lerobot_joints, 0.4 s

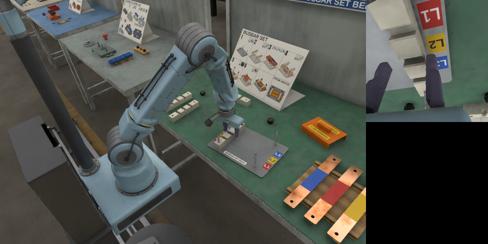R joints 23 40 23 119 -41 31 12, 498 -45 47, 0 0 -100, -9 100 0, 50. Torso joints 564. Camera -119 -666 824, 42 65 -63, 78 -62 -12
{"j1.pos": 23.3, "j2.pos": 40.0, "j3.pos": 22.8, "j4.pos": 119.3, "j5.pos": -40.8, "j6.pos": 31.0, "j7.pos": 11.6, "grip.pos": 69, "t1.pos": 563.8}

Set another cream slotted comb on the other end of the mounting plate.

{"j1.pos": 19.2, "j2.pos": 36.2, "j3.pos": 23.9, "j4.pos": 108.8, "j5.pos": -33.6, "j6.pos": 45.8, "j7.pos": 16.9, "grip.pos": 69, "t1.pos": 563.7}
